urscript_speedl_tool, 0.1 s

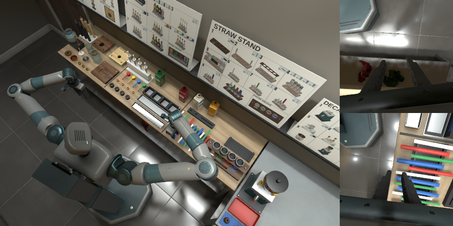R 13 1369 537, 0 100 -3, 63 2 78, 28. L -675 1404 873, 0 100 0, -88 0 47, 55. Base. Camera 1488, -1 89 46, 100 2 0

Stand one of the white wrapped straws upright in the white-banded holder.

speedl(in_tool([-0.094, 0.046, 0.051, 0.04, -0.01, 1.39]), a=5) # right
rq_move(199) # right
speedl(in_tool([0.000, 0.000, 0.000, 0.00, 0.00, 0.00]), a=5) # left
rq_move(145) # left
set_base([0.000, 0.000, 0.00])
